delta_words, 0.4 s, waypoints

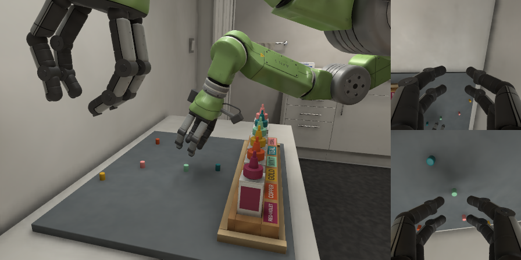R -8 258 677, -36 93 11, -39 -4 -92, 37, tips 18 -26 147, 18 27 147, -18 27 146, -18 -26 147. L -121 58 307, -25 97 -2, -95 -24 20, 33, tips 18 24 147, 18 -24 147, -18 -24 146, -18 24 147. Base. Camera 355, 0 31 95, 100 -2 0

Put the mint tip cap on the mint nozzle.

R left 17 down 31 away 13 tipaway 3 ccw 4 tipleft 2 open 1t500500500i500499500m500500500r500500500 L right 0 open 1i500499500m500500500r500500500 B500500500
